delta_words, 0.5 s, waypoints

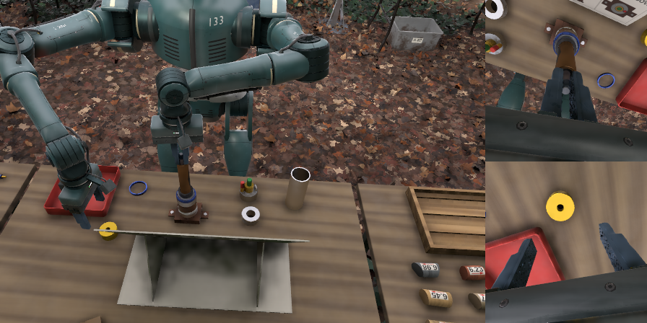R -350 760 531, 1 100 0, -13 0 -99, 76. L -124 635 602, 0 100 0, -100 0 -10, 10. Base. Camera 1633, 3 73 69, 100 -4 0

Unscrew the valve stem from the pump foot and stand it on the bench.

R right 0 tipaway 0 L right 0 ccw 17 close 9 B500500500
